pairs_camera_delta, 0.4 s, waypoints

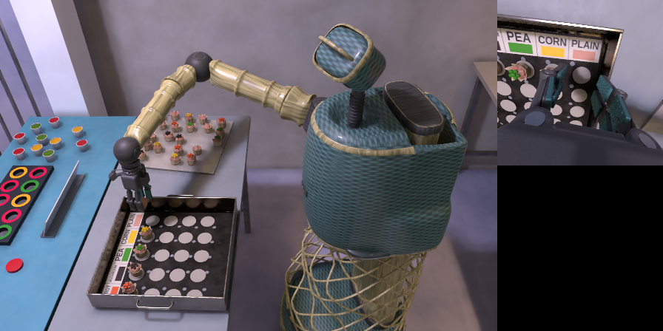R -385 126 1642, 5 76 65, 25 -63 73, 55. Base. Camera 1261, -5 -76 -65

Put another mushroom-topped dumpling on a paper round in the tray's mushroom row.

position x=-32 y=-94 z=+110 rotation rx=+1.1 ry=+17.6 rz=+15.1 | base forward=+0 left=+0 turn_left=+0.0
